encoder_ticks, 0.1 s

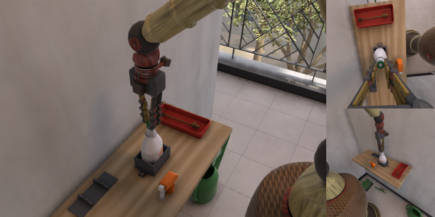R joints 22 2 32 96 0 49 -87, 510 -192 1063, 0 -1 -100, -91 42 -1, 24. Torso joints 261. Base. Camera 316 489 1715, 17 -74 -65, -98 -20 -2
2296,2074,2409,3141,2043,2609,1059,24,261,0,0,2048

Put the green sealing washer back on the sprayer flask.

2296,2077,2413,3142,2043,2601,1059,22,261,0,0,2048
